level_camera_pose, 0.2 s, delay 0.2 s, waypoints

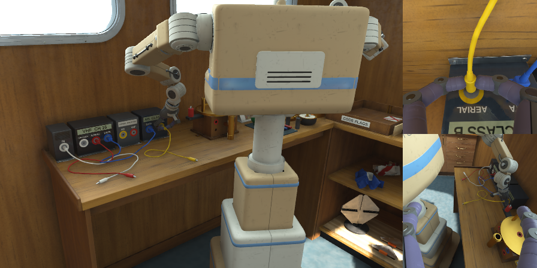R 313 111 1329, -83 44 -36, -44 -11 89, 126, tips 0 -74 146, 0 74 147. L -170 513 1436, -28 88 39, -80 1 -60, 8, tips 0 13 129, 0 -11 130. Base. Camera 562, 1 35 94, 100 -2 0
R578528582417544464456489589126t500500500i500500500 L457628609472588539420501440008t500500500i500500500 B500500500

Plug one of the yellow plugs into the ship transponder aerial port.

L456628611472588539420501440000t500488493i500520486
